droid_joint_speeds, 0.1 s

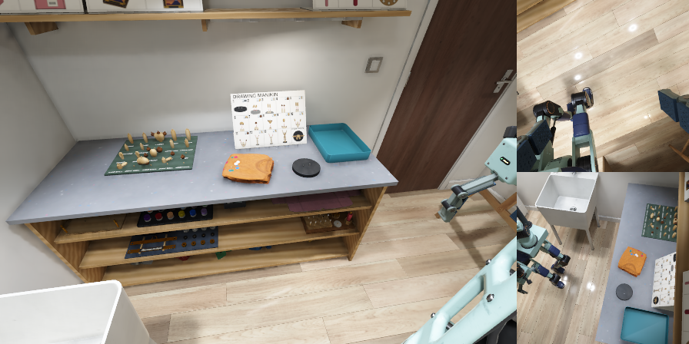R joints 54 11 10 98 -2 72 -44, 340 -315 1110, 0 0 -100, 0 -100 0, 138. Torso joints 345. Base. Head 3 39. Camera 5 139 1492, 78 4 -63, 5 -100 0

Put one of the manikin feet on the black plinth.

[0.00, -0.02, 0.00, 0.02, 0.00, 0.00, 0.00, 0.00, 0.000, 0.214, 0.143, 0.00, 0.00, 0.00]
